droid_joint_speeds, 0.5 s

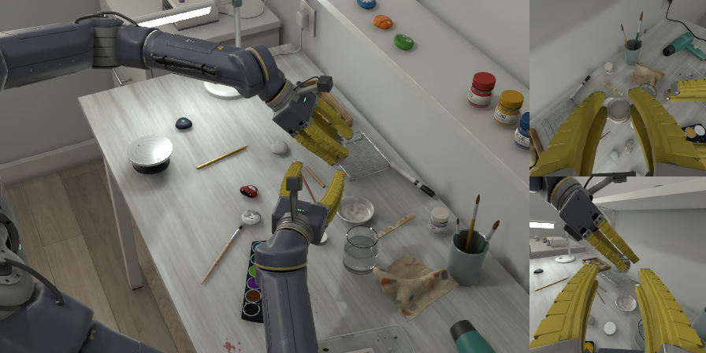R joints 48 26 -78 100 -35 -27 -78, 651 81 221, 68 73 0, 73 -68 0, 63. L joints 61 40 -69 99 68 -57 -144, 730 130 225, 59 -46 -66, -62 -79 -1, 36. Camera 128 -846 1168, 30 68 -67, 91 -41 -1

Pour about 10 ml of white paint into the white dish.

[0.00, 0.00, 0.00, 0.00, 0.00, 0.00, 0.00, 0.44, 0.03, 0.06, -0.01, 0.08, 0.11, 0.01, -0.10, 0.75]
